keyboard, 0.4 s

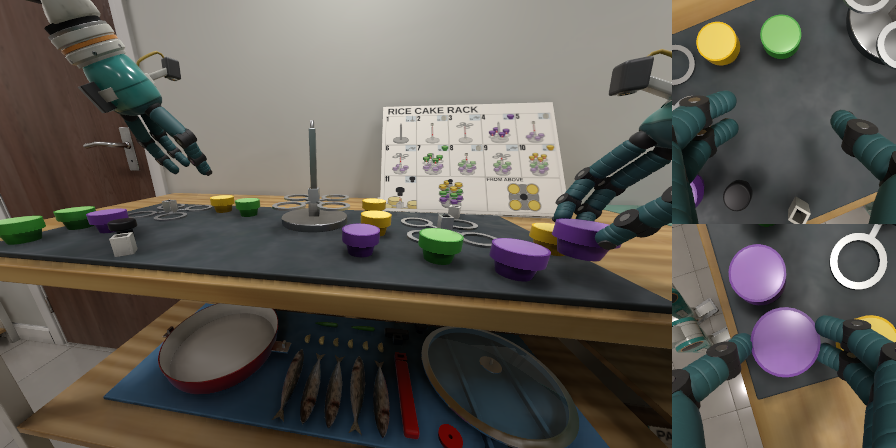R 271 70 224, -42 89 18, 38 0 92, 45, tips 0 -31 145, 12 31 147, -12 31 147. L -247 17 388, 25 85 46, 83 6 -56, 70, tips 0 44 145, 12 -43 147, -12 -43 147. Camera 142, 0 30 95, 100 0 0

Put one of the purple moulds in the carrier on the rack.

R> a57 r28 w67 q5 x15 L> a86 f10 s4 k5 e15 j3
